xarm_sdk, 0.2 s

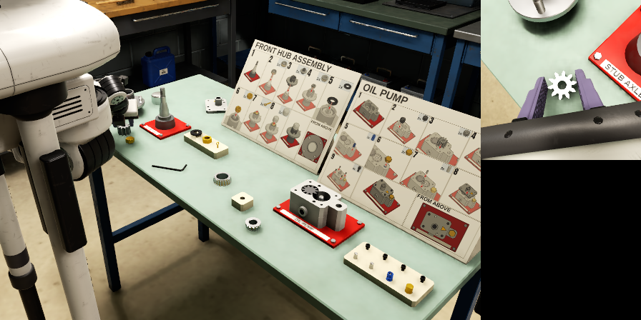R 606 435 37, 40 50 -77, 78 -62 0, 41. Base. Camera -131 -783 717, 62 59 -51, 69 -72 1
arm.set_servo_cartesian([606.3, 434.7, 37.3, 179.9, -39.9, 51.8])
arm.set_gripper_position(315)
base.move(0.0, 0.0, 0.0)

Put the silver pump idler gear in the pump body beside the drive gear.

arm.set_servo_cartesian([607.8, 432.0, 49.8, 179.9, -39.9, 50.8])
arm.set_gripper_position(238)
base.move(0.0, 0.3, 0.0)
